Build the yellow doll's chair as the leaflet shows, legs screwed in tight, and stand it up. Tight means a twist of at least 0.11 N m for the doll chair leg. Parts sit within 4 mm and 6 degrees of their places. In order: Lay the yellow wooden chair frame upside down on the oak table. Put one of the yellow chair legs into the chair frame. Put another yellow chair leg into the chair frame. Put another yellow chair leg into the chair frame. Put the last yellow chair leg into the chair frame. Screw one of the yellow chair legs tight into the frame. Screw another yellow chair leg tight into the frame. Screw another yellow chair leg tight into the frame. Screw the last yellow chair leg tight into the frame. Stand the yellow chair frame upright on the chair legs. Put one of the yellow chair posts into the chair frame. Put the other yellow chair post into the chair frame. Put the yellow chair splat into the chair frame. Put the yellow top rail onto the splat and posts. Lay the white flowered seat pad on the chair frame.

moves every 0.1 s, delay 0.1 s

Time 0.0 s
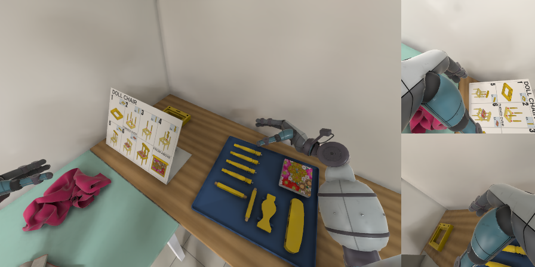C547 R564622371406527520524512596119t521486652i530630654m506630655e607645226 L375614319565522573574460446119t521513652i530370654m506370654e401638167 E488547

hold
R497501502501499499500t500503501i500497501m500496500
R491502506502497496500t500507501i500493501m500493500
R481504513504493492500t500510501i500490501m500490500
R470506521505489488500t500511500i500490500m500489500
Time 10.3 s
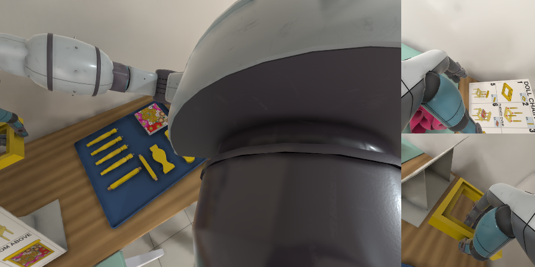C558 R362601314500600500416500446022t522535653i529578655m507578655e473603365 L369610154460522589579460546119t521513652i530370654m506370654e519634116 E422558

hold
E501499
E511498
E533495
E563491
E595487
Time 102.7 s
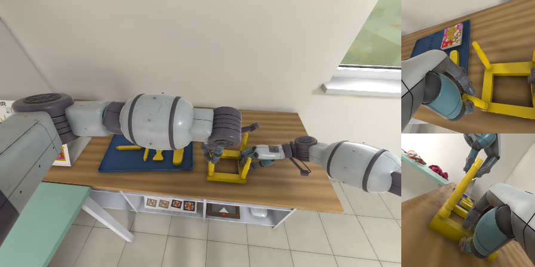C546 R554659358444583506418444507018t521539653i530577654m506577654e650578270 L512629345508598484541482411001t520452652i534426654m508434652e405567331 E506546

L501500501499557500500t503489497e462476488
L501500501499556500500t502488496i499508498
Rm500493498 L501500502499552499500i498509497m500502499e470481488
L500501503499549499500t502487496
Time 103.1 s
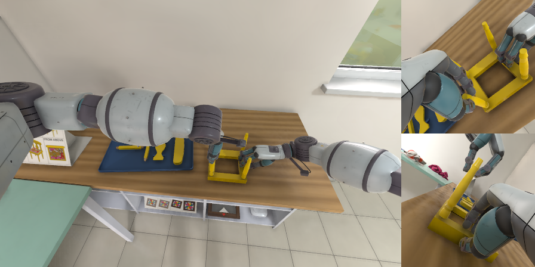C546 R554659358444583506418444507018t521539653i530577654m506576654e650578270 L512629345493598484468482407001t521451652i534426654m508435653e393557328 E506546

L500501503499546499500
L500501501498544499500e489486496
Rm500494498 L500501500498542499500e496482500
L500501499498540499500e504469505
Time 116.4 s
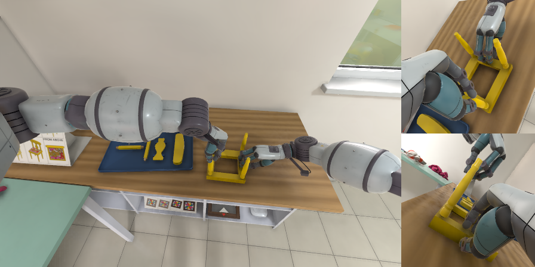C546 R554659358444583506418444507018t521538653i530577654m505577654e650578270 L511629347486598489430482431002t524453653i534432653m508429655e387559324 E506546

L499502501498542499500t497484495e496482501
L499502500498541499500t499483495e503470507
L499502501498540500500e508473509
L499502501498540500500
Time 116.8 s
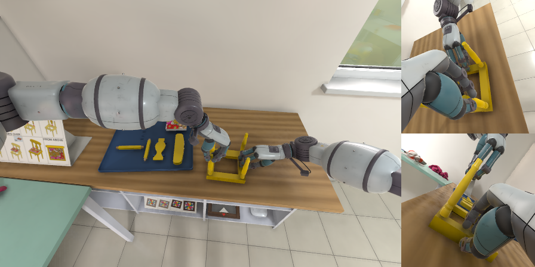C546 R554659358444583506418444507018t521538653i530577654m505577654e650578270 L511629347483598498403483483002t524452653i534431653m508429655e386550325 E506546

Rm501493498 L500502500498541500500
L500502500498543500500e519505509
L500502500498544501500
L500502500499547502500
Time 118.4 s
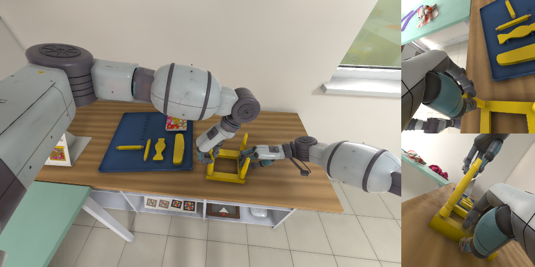C546 R554659358444583506418444507018t521538653i530577654m506577655e650578270 L512630347517598505593482533002t526451653i534430654m508429655e425543341 E506546

Lt496509500i500494500m501495499
Lt497509501m501495500
Lt499505500i499496500m500496500
Li500499500m500498500
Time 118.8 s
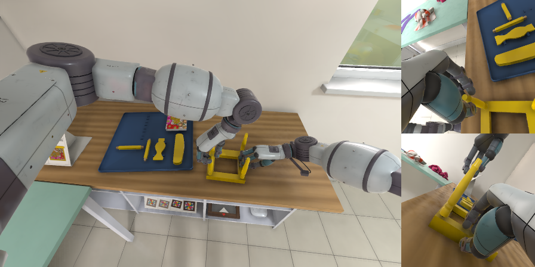C546 R554659358444583506418444507018t521538653i530577654m506577655e650578270 L512630347516598505593483532016t522460653i534424654m509424654e426542341 E506546

Li500500501m499500500
Lt500499500m500501500
L499500501i500501500
hold
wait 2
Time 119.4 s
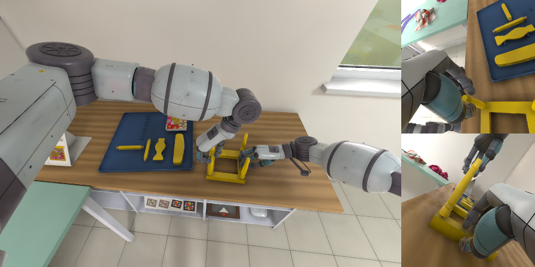C546 R554659358444583506418444507018t521538653i530577654m506577655e650578270 L512629347516598506593483532016t522460653i534424654m509424654e425542341 E506546

Rm500494498 L501502501500476500500
L501502501500452500500e492514498
L500502501500441500500
L501501501500439499500e478513494
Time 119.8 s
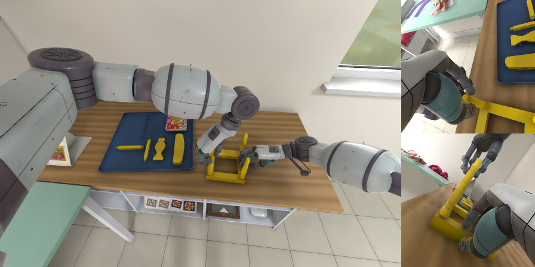C546 R554659358444583506418444507018t521538653i530577654m506577654e650578270 L512630347513599511578483561016t522460653i534424654m509424654e424545340 E506546

L501501500500439499500
L500501501500439499500e466509490
Rm500494499 L499502501500439499500
L499501501500439498500e457504485
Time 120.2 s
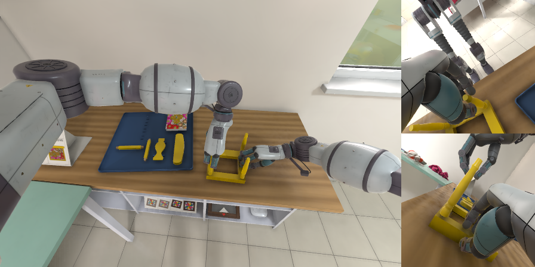C546 R554659358444583506418444507018t521538653i530577654m506577654e650578270 L512630348499598518503482598016t522460653i534424654m509424654e414550337 E506546

L499501500500442498500
L499501501500445498500e461497484
L500502501500449498500
Rm501494499 L500501501501453498500
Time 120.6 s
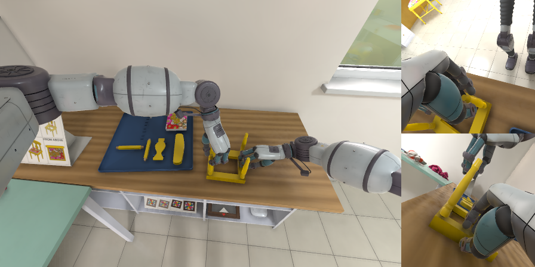C546 R554659358444583506418444507018t521538653i530577654m505577654e650578270 L511630347486598512428481567016t522460653i534424654m509424654e399550332 E506546

L500501501501456498500e475492488
L500501501501458498500
L501500501501459498500e482506489
L501500501501460499500e483530486
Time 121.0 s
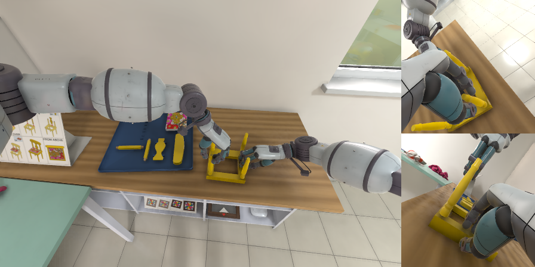C546 R554659358444583506418444507018t521538653i530577654m506577654e650578270 L511630347482598501402482510016t522460653i534424654m509423654e389547327 E506546

L500501501501459499500e487547484
L499501503501457499500
L500500503501456499500t500499500i500501500m500501500
L502499502502455500500t500496500i500499500m500505500
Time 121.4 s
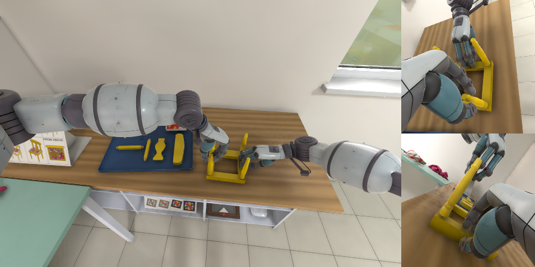C546 R554659358444583506418444507018t521538653i530577654m506577654e650578270 L511630347485598490414482453016t522460653i534424654m509424654e384561322 E506546

L503501499502454501500
L502500499502451500500t500496500m500505500
L501501500501448500500t500496500m500505500e529520510
L501501500501445501500t500496500m500499500
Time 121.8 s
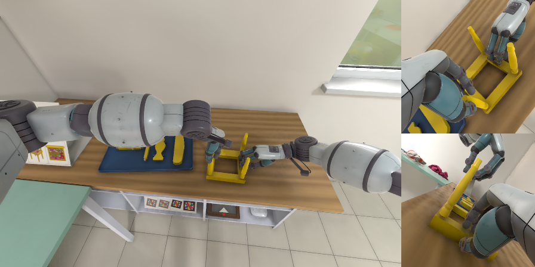C546 R554659358444583506418444507018t521538653i530577654m506577655e650578270 L511630347494598483462482409010t522456653i534423654m509428654e389568323 E506546

L501501500501442502500t500497499i500501500m500502499e543524513
L501501500501447502500t501492497i499504499m499504498
Rm500495499 L501500501501469502500t502487495i499507498m499508497e526509508
L501501501501498502500t502486495m499507497e506491506
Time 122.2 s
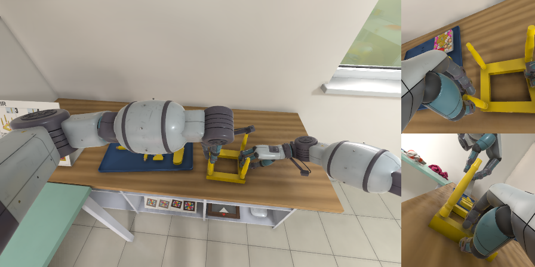C546 R554659358444583506418444507018t521538653i530577654m506577655e650578270 L511630346508598484538482409007t521454653i534424654m509429654e403578327 E506546

L502500502500528501500i499506498m500506497e483477501
L502500502500549501500t502487496
L501500502500557500500t502488496e462475490
L501501501499557500500
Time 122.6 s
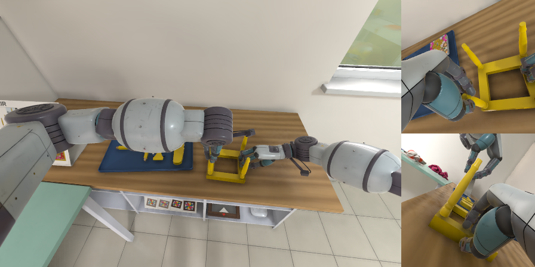C546 R554659358444583506418444507018t521538653i530577654m506577654e650578270 L512630346501599483512483402002t522452652i533426654m508432653e399572327 E506546

Rm500495499 L501500502499553499500t501488496e469480489
L501500504499549499500
L500501503499547499500
L500501502499545499500e488485496
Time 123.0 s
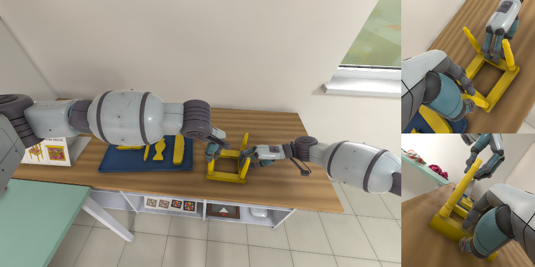C546 R554659358444583506418444507018t521538653i530577654m506577654e650578270 L511630347488598487441482422002t522452652i533426654m509432653e387563323 E506546

L500501501498543499500
L501501500498542499500e502478505
Rm500495499 L501501499498542499500e506470509
L501501499499541499500e511477510
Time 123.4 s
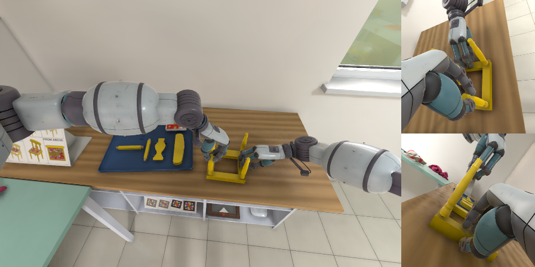C546 R554659358444583506418444507018t521538653i530577654m506577654e650578270 L510630347483598496406482472002t522451652i533426654m509432653e385556323 E506546

L501501499499541500500
L500500500498542500500
L500500500498544501500
L500500501499547501500t499488496i499507498m500504499e527504513
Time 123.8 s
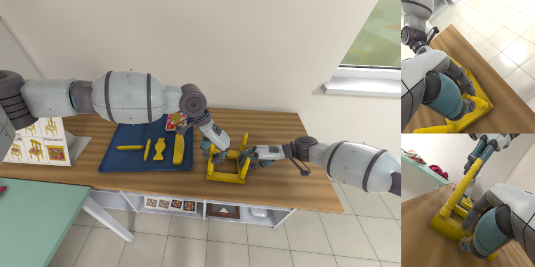C546 R554659358444583506418444507018t521538653i530577654m505578654e650578270 L511630347484599506406483531002t522451652i533426654m509432653e390551327 E506546

Rm501495499 L500500500499550501500t499492497i499506498m500503499
L501500500499554501500e536500516
L501500501500557501500t499490496i499507498
L501499501500560502500t499488496m500504498e542494516
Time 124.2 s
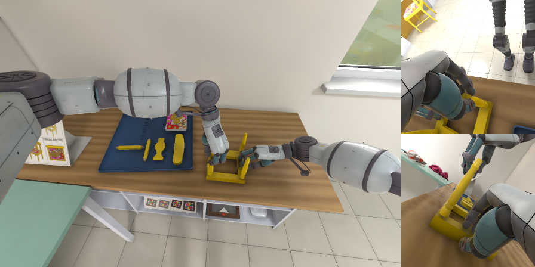C546 R554659358444583506418444507019t521538653i530577654m506579655e650578270 L511630347493599515450483585002t522451652i534426654m509432653e402553333 E506546

Rm500493498 L501499501500561502500
L500499501500561502500e537487512
L500498502501560502500i498507498
L499498503501560502500e525483507
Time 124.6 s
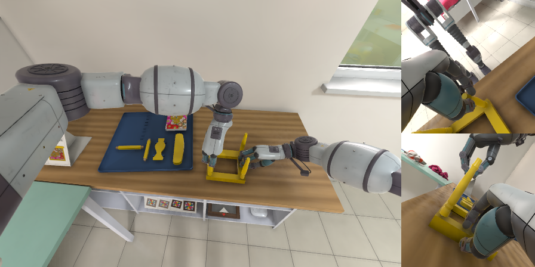C546 R554659358444583506418444507019t521538653i530577654m506579655e650578269 L512630347508599515534483593002t522451652i534426654m509432653e417551338 E506546

Rm500492498 L499499502501561501500
L499498502501550501500t499493498i500504499m500503499e512480504
L500500501501526501500t500499500i500501500m500501500e508482503
Lt500501500i500499500m500499500
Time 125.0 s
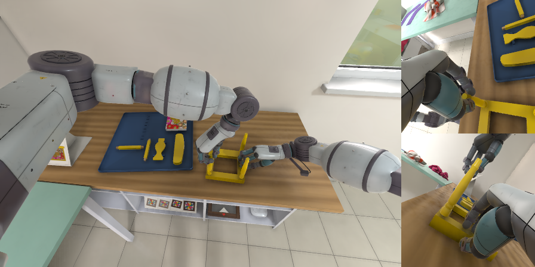C546 R554659358444583506418444507019t521538653i530577654m506579655e650578270 L512630347517598505591483538002t522451652i534426654m509432653e424545340 E506546

Rm501491498
L500500501t500501499i500499499m500499499
Lt500501500m500498500
Rm500491497 Lt500503500i500498500m500496500
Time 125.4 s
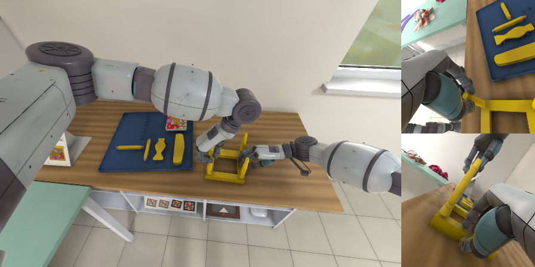C546 R554659358444583506418444507019t521538653i530577654m506578655e650578270 L512630347517598505593482532006t522453652i534423654m509431653e425542341 E506546

L499500502500488500500i500498500e500500500
Rm500490497 L498501502500466500500m500497500
L499502502501448500500e488513497
L500502501500441500500i500501500
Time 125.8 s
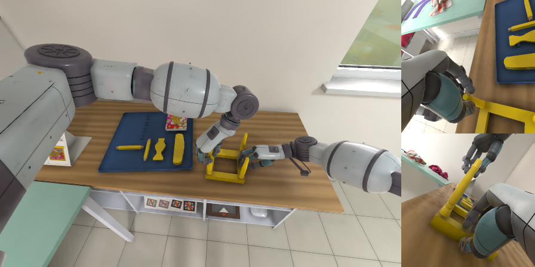C546 R554659358444583506418444507019t521538653i530577654m505578655e650578270 L511629348514598511579482559011t521455652i534421654m509427654e424543341 E506546

L501501501500439499500t500501500i500502500e476513493
Rm501490496 L500502501500439499500i500503500
L500501501500439499500t500503500m500498500e464508489
L499502500500438498500t500503501m500498501e459505486
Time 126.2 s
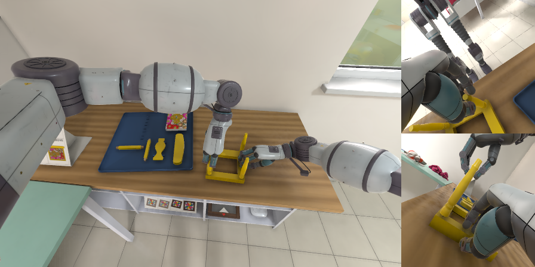C546 R554659358444583506418444507019t521538653i530577654m506578655e650578270 L511630348500598518505482598011t521456652i534423654m509426654e416549338 E506546

L499501501500440498500t500503501
L499501500500443498500i500500501e459501484
L500502500500446498500
L501501501500451498500e468494486
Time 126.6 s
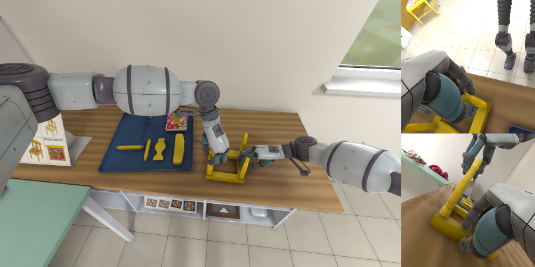C546 R554659358444583506418444507018t521538653i530577654m506578654e650578270 L510630348486598512429481568015t521459653i534424655m509424655e400549332 E506546

Rm501490497 L501501501501456498500m501500500
L500501500501458498500
L500501500501459498500
L501500501501460498500e483511489
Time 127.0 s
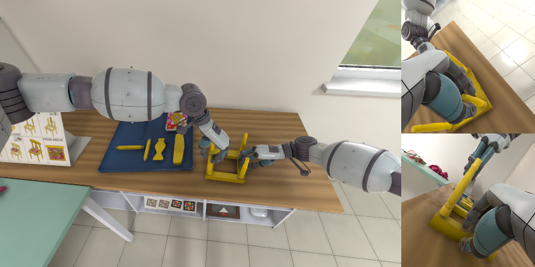C546 R554659358444583506418444507019t521538653i530577654m506578655e650578270 L510630348482598502402482512015t521460653i534424655m509424655e390546327 E506546

Rm500489496 L501500501501460499500m499500500e484534486
L500501501501458499500e488545485
L500501503501457499500
L501500503502456499500t500497500i500504500m500503500
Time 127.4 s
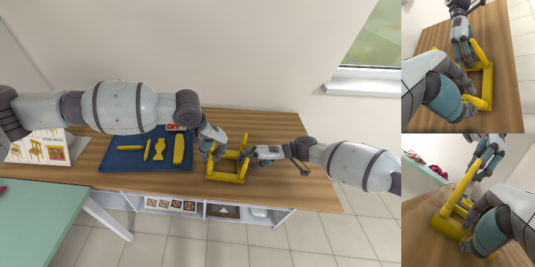C546 R554659358444583506418444507018t521538653i530577654m506578654e650578270 L510630347484598491412482456016t521460653i534424655m509424655e384557322 E506546

L503500501502454500500t500495500i500502500m500505500
L503500498501453500500m500505500
L502500498501451500500t500495500m500506500e524518509
L501500500502447501500t500495500m500501500
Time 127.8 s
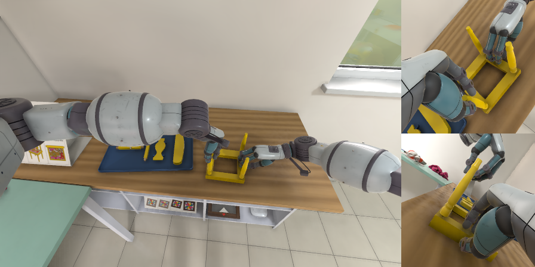C546 R554659358444583506418444507018t521538653i530577654m506578654e650578270 L510630347494598483458482411008t521456653i534426655m509428655e387565322 E506546

L502501500501444501500t501500500i499502500m500501500e539521513
L502501500501441501500t501495498i499505499m500503498
L501501501501453502500t502489496i499507498m500507497e537518510
Rm500489497 L501502500501477502500t502483494i499507497m500508496e521504508
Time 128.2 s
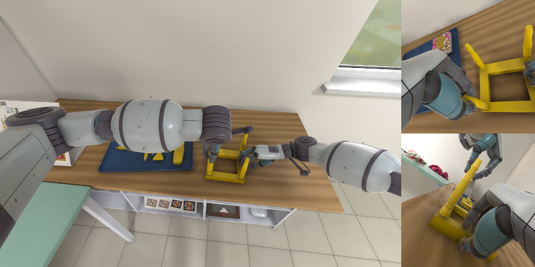C546 R554659358444583506418444507018t521538653i530577654m506577654e650578270 L511630347508598483536482408005t521454653i534428655m509429655e400575326 E506546

L502501501501507502500e499487505
L502501501500535501500i499507498m499508497
L502501501499551501500e466475493
L501501501499556500500m500506497
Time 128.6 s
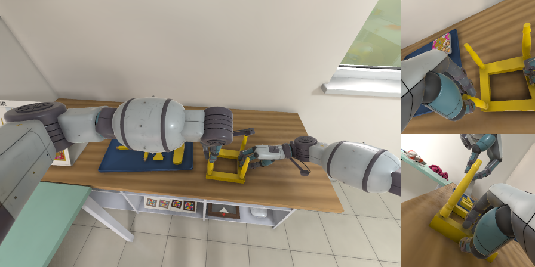C546 R554659358444583506418444507018t521538653i530577654m505576654e650578270 L511630347502599483516483403002t521453653i534428654m508433653e401572328 E506546

Rm501491497 L501501502499555499500e465479487
L500501503499552499500
Rm501492497 L499501503499549499500
L500501502499546499500e483484494
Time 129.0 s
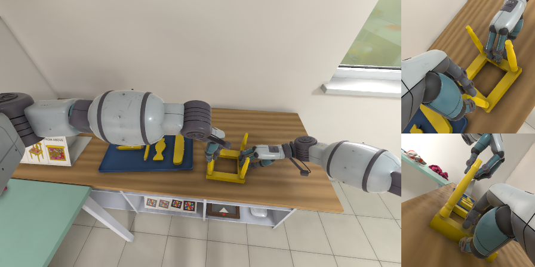C546 R554659358444583506418444507017t521538653i530577654m506576654e650578270 L510630347489598486444482419000t522452652i535428655m509434653e388563324 E506546

L500501502499543499500
L500501501498542499500
Rm501492498 L500502501498542499500
Rm501493498 L500502500498541500500
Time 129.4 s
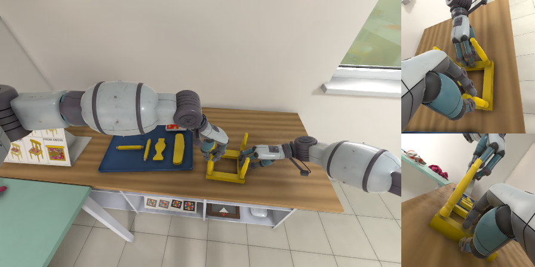C546 R554659358444583506418444507018t521538653i530577654m506576654e650578270 L510630348483598495407482468000t522451652i535428655m509434653e384557323 E506546

L500501499499541500500e511496507
L500501499499543500500
L500501499498544500500
L500501500498538501500e520511509
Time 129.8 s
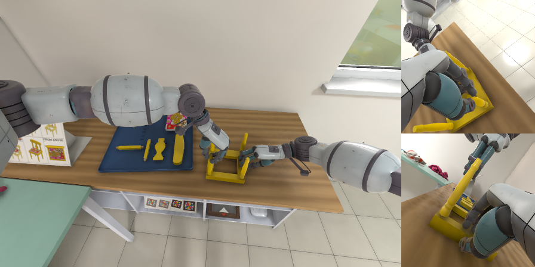C546 R554659358444583506418444507018t521538653i530577654m506577654e650578270 L510630348484599506405483527000t522451652i535428655m509434653e388556325 E506546

L500501500499521501500
L500501500500507501500t500488496
Rm500492498 Lm499504499
Lt500487496i497509497
